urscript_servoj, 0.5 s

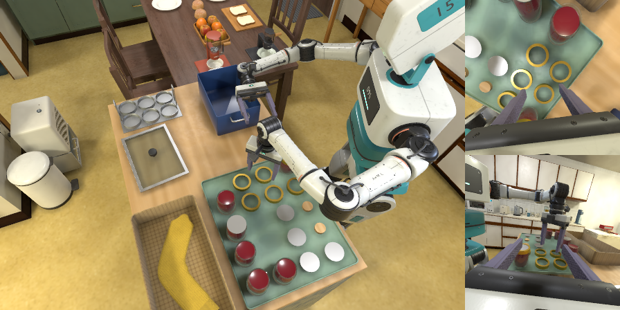R joints 68 29 -74 59 -22 81 -95, 502 -12 184, -32 94 -8, 95 32 0, 104. L joints 94 39 -92 96 -88 90 125, 487 186 98, 1 0 -100, 93 -36 0, 86. Torso joints 387. Base. Camera 553 795 1068, 4 -57 -82, -100 -8 0
servoj([1.1910, 0.5118, -1.2972, 1.0216, -0.3894, 1.4060, -1.6647]) # right
rq_move(47) # right
servoj([1.6321, 0.6882, -1.6074, 1.6672, -1.5295, 1.5688, 2.1786]) # left
rq_move(83) # left
set_torso([0.387])
set_base([0.000, 0.000, 0.0000])

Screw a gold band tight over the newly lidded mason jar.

servoj([1.1908, 0.5130, -1.2970, 1.0233, -0.3893, 1.4050, -1.6647]) # right
servoj([1.5648, 0.6192, -1.6342, 1.7050, -1.5850, 1.5010, 2.3291]) # left
set_base([0.000, 0.000, -0.0003])
